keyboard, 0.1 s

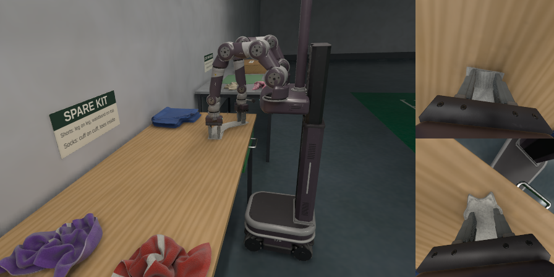R 204 583 1721, 0 100 0, 48 0 -88, 40. L 14 583 1466, -1 100 0, -99 -1 16, 40. Base. Camera 1401, -2 38 93, 100 5 0

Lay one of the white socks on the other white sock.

R> r7 w1 L> d1 r7
